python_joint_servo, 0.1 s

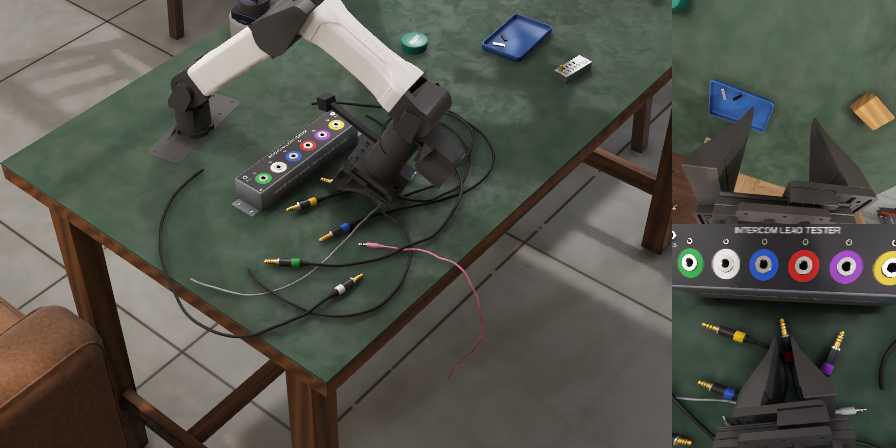R joints -3 47 72 88 92 -5, 366 -325 18, -46 -2 -89, -5 100 0, 18. L joints -1 24 78 78 86 1, 396 295 108, 0 -7 -100, -4 100 -7, 75. Camera 1075 -1524 1229, -37 63 -69, 87 49 -3
right.servo_j([-0.047, 0.824, 1.261, 1.529, 1.611, -0.087])
right.gripper.move(0.018)
left.servo_j([-0.022, 0.419, 1.368, 1.354, 1.503, 0.020])
left.gripper.move(0.075)

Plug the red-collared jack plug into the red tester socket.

right.servo_j([-0.045, 0.840, 1.248, 1.537, 1.612, -0.083])
